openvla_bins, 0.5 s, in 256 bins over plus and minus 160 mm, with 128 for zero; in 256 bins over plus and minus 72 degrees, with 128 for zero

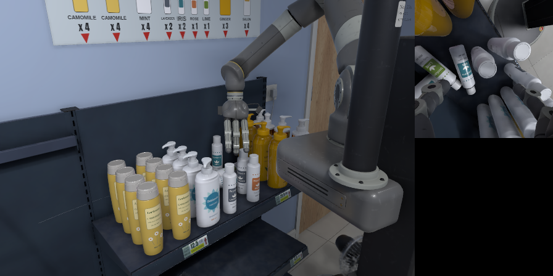R 105 29 1122, 1 99 17, -2 17 -99, 111, tips 0 -72 176, 30 124 157, 0 63 178, -30 124 157. Base. Camera 601, -3 -94 -33

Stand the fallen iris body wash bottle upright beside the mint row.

124 130 132 128 127 128 126 128 138 128 128 128 128 128 113 128 128 128 128 128 128 128
